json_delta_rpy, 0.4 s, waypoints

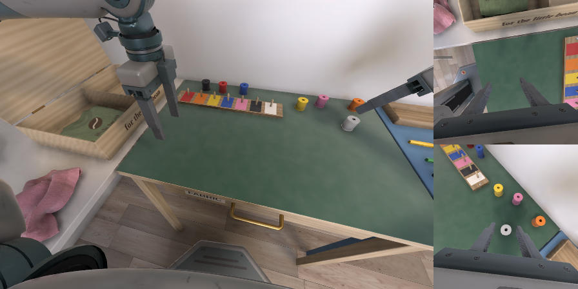R 592 -405 900, 37 29 -88, 62 -79 0, 60. L 428 176 913, 0 0 -100, 99 -12 0, 80. Base. Camera 131 8 1193, 65 8 -76, 12 -99 0

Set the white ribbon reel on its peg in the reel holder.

{"right": {"position": {"x": 9.8, "y": 2.0, "z": -74.9}}, "left": {"position": {"x": -0.1, "y": 0.0, "z": 0.1}, "rotation": {"roll": 0.0, "pitch": -0.1, "yaw": 0.0}}}
